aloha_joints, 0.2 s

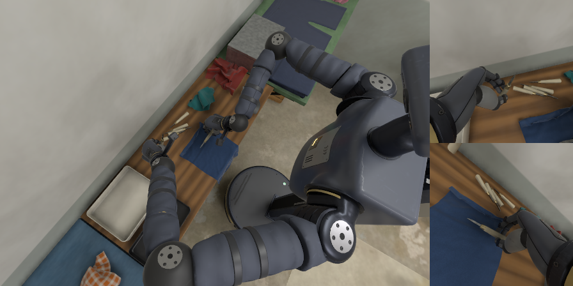R joints 85 15 -119 107 37 -74 115, 483 -10 39, 0 0 -100, 100 -6 0, 10, tips 15 36 123, 24 61 125, 6 61 125, -10 42 56, -22 42 51. L joints 107 44 -139 98 37 -17 117, 610 188 116, 5 -46 -89, -99 -11 0, 8, tips 15 -37 123, 24 -60 125, 6 -60 124, -10 -42 56, -22 -42 51. Torso joints 716. Base. Camera 311 347 876, 14 -35 -92, -85 -52 7
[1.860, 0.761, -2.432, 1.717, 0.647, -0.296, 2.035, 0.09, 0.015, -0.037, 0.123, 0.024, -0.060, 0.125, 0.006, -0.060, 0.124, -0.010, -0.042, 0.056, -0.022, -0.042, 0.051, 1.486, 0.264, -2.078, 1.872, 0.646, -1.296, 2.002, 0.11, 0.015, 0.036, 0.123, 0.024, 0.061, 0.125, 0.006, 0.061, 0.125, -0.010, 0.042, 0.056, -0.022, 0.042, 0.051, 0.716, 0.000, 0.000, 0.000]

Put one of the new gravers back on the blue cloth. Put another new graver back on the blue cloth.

[1.887, 0.762, -2.455, 1.733, 0.715, -0.306, 1.937, 0.00, 0.015, -0.043, 0.121, 0.023, -0.055, 0.123, 0.006, -0.057, 0.123, -0.010, -0.042, 0.057, -0.021, -0.041, 0.051, 1.450, 0.252, -2.100, 1.838, 0.609, -1.278, 2.015, 0.00, 0.016, 0.042, 0.121, 0.023, 0.058, 0.124, 0.006, 0.058, 0.123, -0.011, 0.042, 0.056, -0.021, 0.041, 0.051, 0.716, 0.000, 0.000, 0.000]
